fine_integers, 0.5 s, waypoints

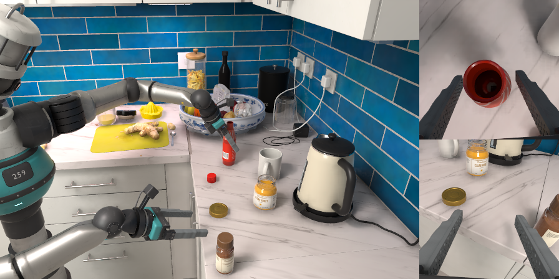R 442 250 985, 35 84 -41, 93 -38 1, 74. L 268 659 992, 24 46 -86, 89 -46 0, 74. Camera 874 -238 1562, -55 70 -45, 79 62 0
44162,24960,98491,-18428,-12503,-12084,7423,26834,65915,99222,-23786,-14500,-6657,7407

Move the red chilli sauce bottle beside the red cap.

44177,24962,98495,-18425,-12503,-12087,7423,26842,65932,99149,-23799,-14477,-6654,3407
